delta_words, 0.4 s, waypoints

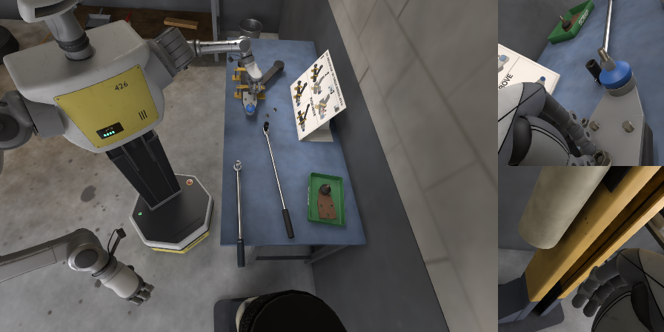R -293 879 52, 0 100 0, 76 0 -65, 43, tips 14 21 134, 25 81 135, 7 80 136, -11 81 131. L 80 919 1013, 2 100 1, -65 0 76, 0, tips 18 -47 132, 26 -61 136, 6 -65 133, -11 -46 60. Base. Camera 1025, 6 87 50, 100 -7 0

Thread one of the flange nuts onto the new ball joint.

R left 3 near 1 tipaway 0 open 1t500499500m500500500r500500500 L left 2 up 2 tipaway 0t499499500i499508498m500499501r500500501 B500499500
